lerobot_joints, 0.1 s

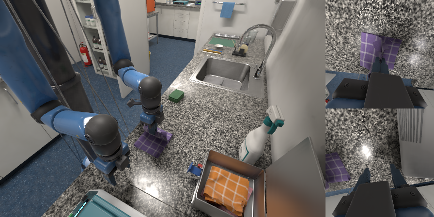R joints 9 -5 117 0 -113 -2, 388 -265 78, 0 0 -100, -13 -99 0, 59. L joints -39 13 96 0 -108 31, 417 -52 76, 0 1 -100, -13 -99 -1, 4. Torso joints 815. Base. Camera 614 -431 580, -28 70 -66, 93 38 1
{"right_j1.pos": 9.0, "right_j2.pos": -5.1, "right_j3.pos": 117.4, "right_j4.pos": 0.0, "right_j5.pos": -112.5, "right_j6.pos": -1.6, "right_grip.pos": 63, "left_j1.pos": -38.7, "left_j2.pos": 12.9, "left_j3.pos": 95.6, "left_j4.pos": -0.4, "left_j5.pos": -108.5, "left_j6.pos": 31.1, "left_grip.pos": 5, "t1.pos": 815.3, "forward.pos": 0.0, "left.pos": 0.0, "turn_left.pos": 0.0}

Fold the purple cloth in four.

{"right_j1.pos": 9.0, "right_j2.pos": -5.1, "right_j3.pos": 117.5, "right_j4.pos": 0.0, "right_j5.pos": -112.5, "right_j6.pos": -1.6, "right_grip.pos": 63, "left_j1.pos": -41.5, "left_j2.pos": 14.5, "left_j3.pos": 88.3, "left_j4.pos": -0.1, "left_j5.pos": -102.7, "left_j6.pos": 34.1, "left_grip.pos": 0, "t1.pos": 815.3, "forward.pos": 0.1, "left.pos": 0.0, "turn_left.pos": 0.0}
